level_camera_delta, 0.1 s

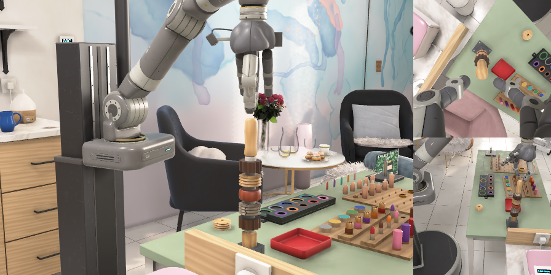R 101 103 1084, 0 100 0, 18 0 98, 42, tips 0 -34 176, 30 125 157, 0 31 178, -30 125 157. Base. Camera 501, 0 17 99, 100 0 0

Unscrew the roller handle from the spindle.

R500513501500500500499t500500500i500500500m500500500r500500500 B500500500
